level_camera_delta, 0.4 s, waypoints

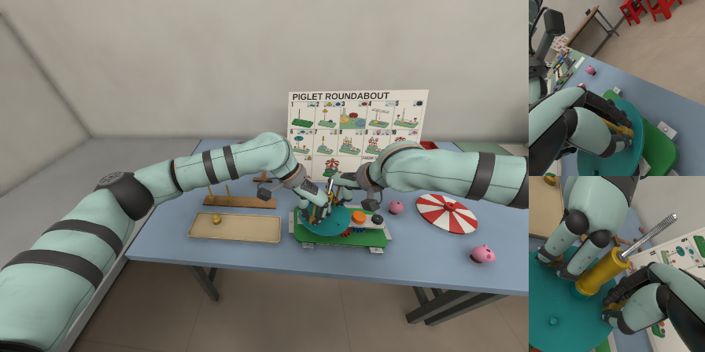R 171 396 334, -1 100 0, -58 0 82, 5, tips 13 29 103, 20 44 105, 4 50 105. L 99 396 281, 3 100 -5, -96 5 29, 6, tips 12 -29 104, 22 -45 105, 5 -48 105. Base. Head 11 26. Camera 472, -3 66 75, 100 5 0

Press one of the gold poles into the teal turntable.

R501501501499500500495t503521491i497491496m500490496 L500501500500500501494t505476490i495513494m499510495 B500500500
